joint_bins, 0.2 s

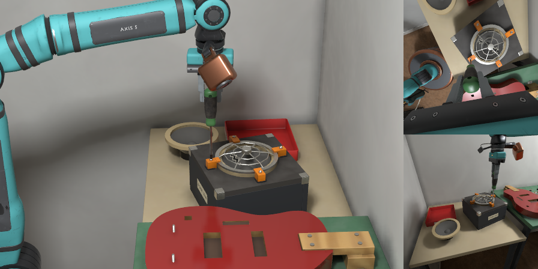R joints 25 -4 89 0 95 105, 556 -232 1105, 0 0 -100, 77 -64 0, 31. Base. Camera -357 -1456 1814, 52 72 -47, 81 -59 -2

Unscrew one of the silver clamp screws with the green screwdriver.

128 128 128 128 128 50 0 128 128 128
